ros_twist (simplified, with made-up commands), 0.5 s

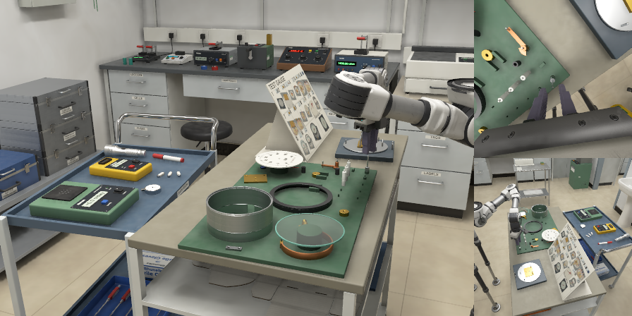R 505 -164 95, 0 0 -100, -48 -88 0, 24. Base. Camera 341 1399 632, 34 -87 -35, -93 -36 -2

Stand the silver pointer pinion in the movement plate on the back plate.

twist: {linear: {x: 0.005, y: 0.002, z: -0.089}, angular: {x: 0.00, y: 0.00, z: 0.00}}
gripper: {position: 0.024}
cmd_vel: {linear: {x: 0.000, y: 0.000}, angular: {z: 0.000}}
